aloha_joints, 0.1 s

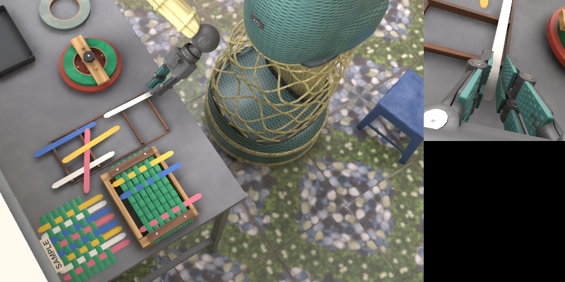R joints 112 27 64 141 48 91 126, 583 -25 44, 75 -8 -66, -11 -99 -1, 16. Torso joints 486. Base. Camera 1064 710 1684, -29 -27 -92, -79 61 7
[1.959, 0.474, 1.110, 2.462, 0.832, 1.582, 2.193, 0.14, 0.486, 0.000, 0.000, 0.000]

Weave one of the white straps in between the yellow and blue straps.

[2.000, 0.460, 1.163, 2.443, 0.913, 1.579, 2.166, 0.12, 0.486, 0.000, 0.000, 0.000]
